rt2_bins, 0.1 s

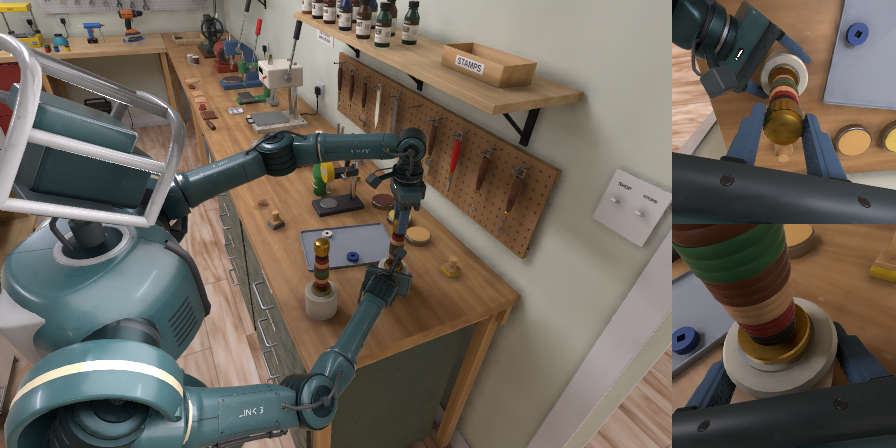R 625 190 39, 51 71 -49, 82 -58 0, 80. L 620 183 213, 0 0 -100, 19 98 0, 35. Base. Camera 235 -525 778, 24 77 -59, 96 -27 3

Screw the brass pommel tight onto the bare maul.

0 128 128 128 128 128 128 28 128 128 128 128 128 128 138 128 128 128
